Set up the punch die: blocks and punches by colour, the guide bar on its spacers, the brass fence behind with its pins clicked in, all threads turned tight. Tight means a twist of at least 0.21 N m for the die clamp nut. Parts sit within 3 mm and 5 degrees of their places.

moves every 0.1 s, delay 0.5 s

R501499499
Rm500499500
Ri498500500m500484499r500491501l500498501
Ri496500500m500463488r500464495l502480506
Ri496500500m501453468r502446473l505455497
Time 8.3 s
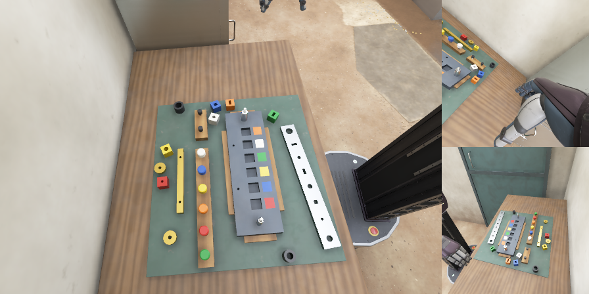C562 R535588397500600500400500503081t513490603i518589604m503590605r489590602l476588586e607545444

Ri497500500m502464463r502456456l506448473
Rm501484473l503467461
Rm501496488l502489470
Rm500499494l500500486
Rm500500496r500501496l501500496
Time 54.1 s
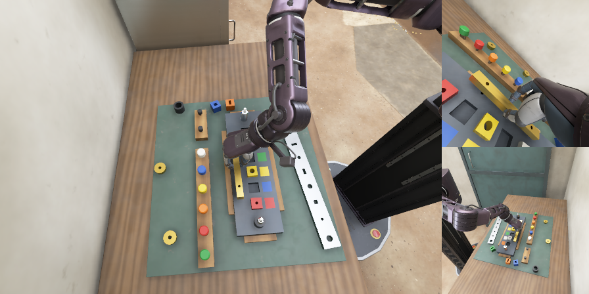C562 R503633310500600500400500493004t518528604i523550606m505538553r492536547l482535543e533558371

R501506499t497519493
R501506499
R501504500t495518493i504481492
R502502500
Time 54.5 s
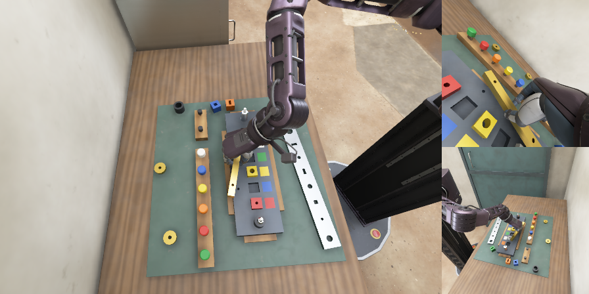C562 R503633310500600502401500483003t519528604i513550605m505538553r492536547l482535543e533557373

Rt493516493i503479491
Ri498477490
hold
hold
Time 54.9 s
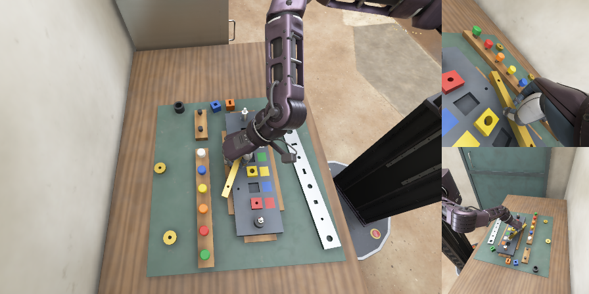C562 R503635310500600502402500480002t522530604i513551605m505538553r492536547l482535543e533558373

Rt494516494i504479491
R501502501t496510497i502487495
R502501501t499502500i500497500
R502500500t500498500i500501500
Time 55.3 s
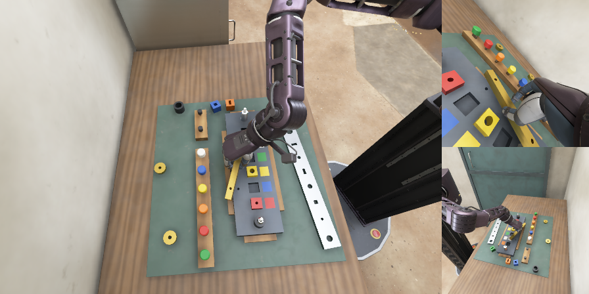C562 R503635310500600502402500480002t522530603i516552606m505538553r492536547l482535543e533558373

R502499500t500496500i500503500
Rt499493500i500503499m500500501r500499501l500500501
Rt495492501i500503499m500501503r500500503l501498502
R502497499t494494501m500499505r500499504l500499503
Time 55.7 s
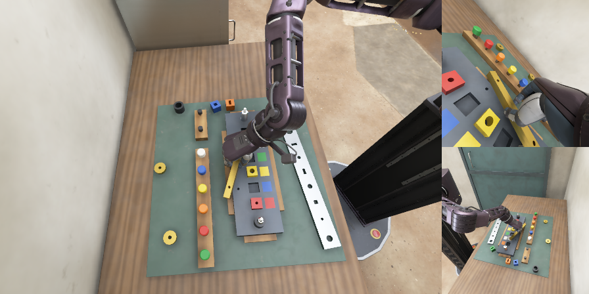C562 R503636310500600502402500480002t520531603i513553606m505538553r492536547l482535543e533559373

R501495499i501500499m500500505r500497504l501498503
R501493499500502500500t497499500i501498499r500498504l500499505
R501493499500508500500t498499500m500500502r500499504
R502494499500513500500i500498500m500500502
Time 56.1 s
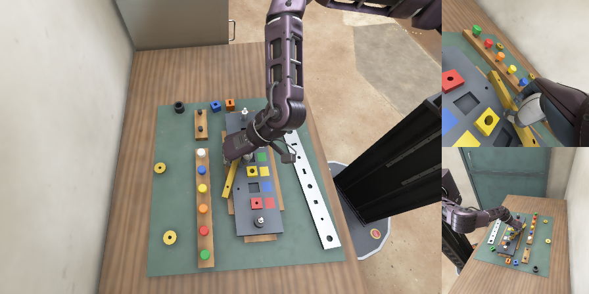C562 R503636310500600502402500480008t520527603i512558606m505538553r492536547l482535543e533559373

R502494499500516500500
R501494500500517500500m500500502r500500501
R501494499499517500500
R501494499499516500500e498494488
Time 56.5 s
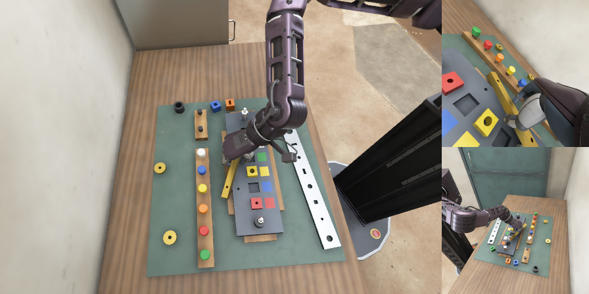C562 R503634310500600502402500481014t514522604i513559605m505538558r492534552l482532547e533558373

R501494499500516500500m500499501e497489484
R501494499500514500500e498487484
R502496499500508501500
hold
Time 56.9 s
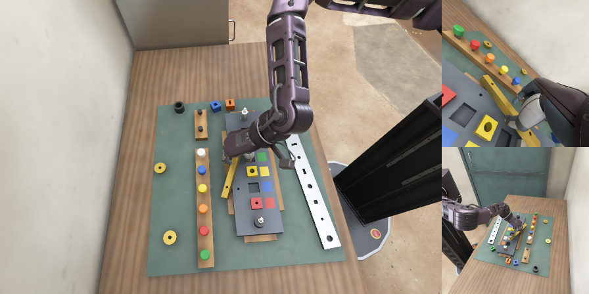C562 R504632310501600502400500502014t513521604i513558605m505537560r492534555l482532550e532558370

R501499500
hold
hold
Rt500498501i500503501m500500502
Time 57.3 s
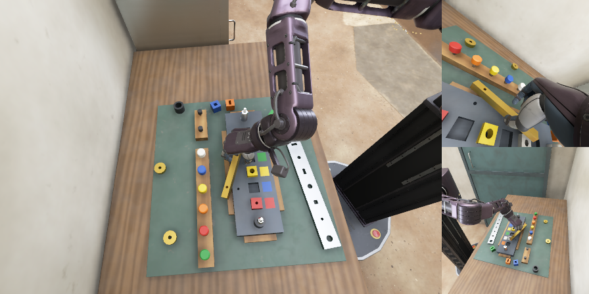C562 R503629309501600500403501524014t513521604i513558605m505537562r492534555l482532550e531554364

Rt499490502i500513502m499502515
Rt500479501i504523501m498518534
Rt500473499i504525499m497542539
Rt500478497i505519497m501550527
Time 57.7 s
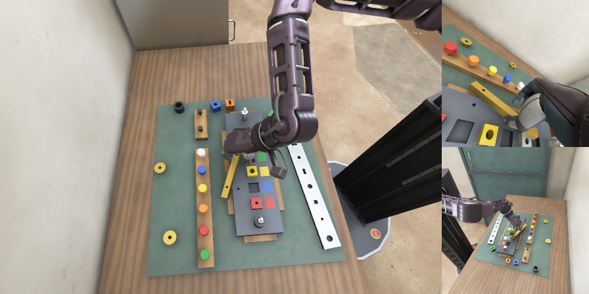C562 R504629309500600500403500526014t513521604i513558605m505536562r492534555l482532550e531554363

Ri504510498m502535509
Rm502518501
hold
Rm500503500
hold
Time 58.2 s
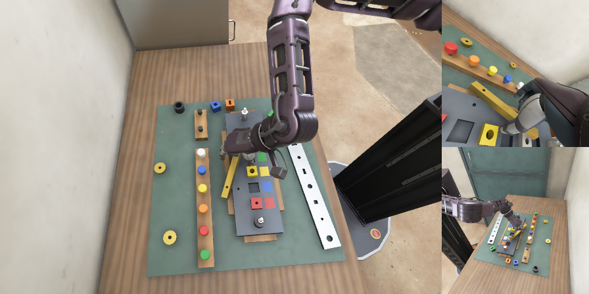C562 R504629309500600500403500526051t513502606i516579607m503552596r492534555l482532550e531554363

hold
hold
hold
hold
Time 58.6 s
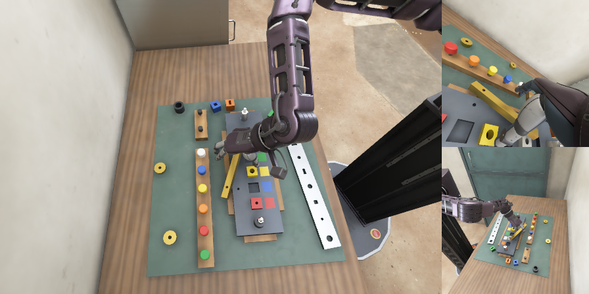C562 R504629309500600500403500526081t512490603i519588605m505589606r492534555l482532550e531554363

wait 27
R499501499501501496500t500505502i500497501m500496500
R497502499501501492500t500517502i500488501m500488500e500494496
R497503499501501491500t500516501
R497502499501501491500i501491499m500489500e500493494
R497503499501502491500t500507499i501492499m500488500
R496502499501502491500t500512500i500490500m500488500
R497503499501501491500t500508500i500488500m500488500
R497503499501501492500i500495500m500495500
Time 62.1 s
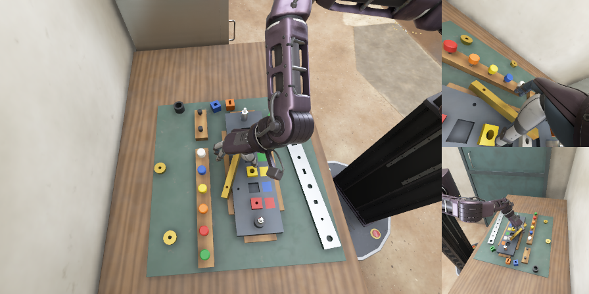C562 R503630309506600501404505527077t512495605i519584606m505585606r492534555l482532550e531553362

R499501499501501495500t500503500i500495500m500495500
R500500499t500503500i500497500m500497500
Rt500502500i500498500
Rt501508498i500495499m500495498r500500498l500501499
